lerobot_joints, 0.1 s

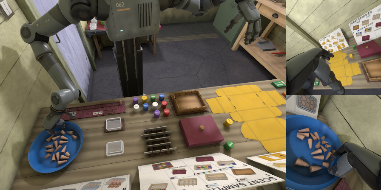R joints -25 67 -21 110 11 -71 109, 342 -530 860, -9 -4 -100, 34 -94 1, 9, tips 17 29 124, 25 64 126, 6 43 75, -13 40 66. L joints -25 60 57 126 -107 92 -167, 371 420 1226, 1 0 -100, -98 -17 -1, 96, tips 17 13 122, 29 -106 123, 6 -107 125, -18 -107 121. Torso joints 788. Base. Camera 796 -207 1551, -59 21 -78, 35 94 -1
{"right_j1.pos": -25.2, "right_j2.pos": 67.0, "right_j3.pos": -20.5, "right_j4.pos": 109.9, "right_j5.pos": 10.8, "right_j6.pos": -71.2, "right_j7.pos": 108.6, "right_grip.pos": 9, "right_thumb_x.pos": 16.6, "right_thumb_y.pos": 28.6, "right_thumb_z.pos": 123.9, "right_index_x.pos": 25.1, "right_index_y.pos": 64.3, "right_index_z.pos": 125.6, "right_middle_x.pos": 5.6, "right_middle_y.pos": 43.4, "right_middle_z.pos": 74.6, "right_ring_x.pos": -13.1, "right_ring_y.pos": 40.1, "right_ring_z.pos": 66.3, "left_j1.pos": -25.2, "left_j2.pos": 59.7, "left_j3.pos": 56.6, "left_j4.pos": 126.4, "left_j5.pos": -106.6, "left_j6.pos": 91.9, "left_j7.pos": -167.0, "left_grip.pos": 100, "left_thumb_x.pos": 16.9, "left_thumb_y.pos": 12.6, "left_thumb_z.pos": 122.0, "left_index_x.pos": 29.1, "left_index_y.pos": -106.0, "left_index_z.pos": 123.5, "left_middle_x.pos": 5.6, "left_middle_y.pos": -106.9, "left_middle_z.pos": 124.6, "left_ring_x.pos": -18.0, "left_ring_y.pos": -107.0, "left_ring_z.pos": 121.0, "t1.pos": 787.8, "forward.pos": 0.0, "left.pos": 0.0, "turn_left.pos": 0.0}

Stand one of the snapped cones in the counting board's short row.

{"right_j1.pos": -23.8, "right_j2.pos": 65.4, "right_j3.pos": -22.1, "right_j4.pos": 107.6, "right_j5.pos": 9.5, "right_j6.pos": -70.4, "right_j7.pos": 108.6, "right_grip.pos": 9, "right_thumb_x.pos": 16.7, "right_thumb_y.pos": 28.7, "right_thumb_z.pos": 123.9, "right_index_x.pos": 24.6, "right_index_y.pos": 64.4, "right_index_z.pos": 125.5, "right_middle_x.pos": 5.6, "right_middle_y.pos": 43.5, "right_middle_z.pos": 74.2, "right_ring_x.pos": -13.3, "right_ring_y.pos": 40.1, "right_ring_z.pos": 66.4, "left_j1.pos": -25.1, "left_j2.pos": 59.7, "left_j3.pos": 56.6, "left_j4.pos": 126.3, "left_j5.pos": -106.6, "left_j6.pos": 91.9, "left_j7.pos": -166.9, "left_grip.pos": 100, "left_thumb_x.pos": 16.8, "left_thumb_y.pos": 12.6, "left_thumb_z.pos": 122.0, "left_index_x.pos": 29.1, "left_index_y.pos": -106.0, "left_index_z.pos": 123.5, "left_middle_x.pos": 5.6, "left_middle_y.pos": -106.9, "left_middle_z.pos": 124.6, "left_ring_x.pos": -18.0, "left_ring_y.pos": -107.0, "left_ring_z.pos": 121.0, "t1.pos": 787.8, "forward.pos": 0.0, "left.pos": 0.0, "turn_left.pos": 0.0}
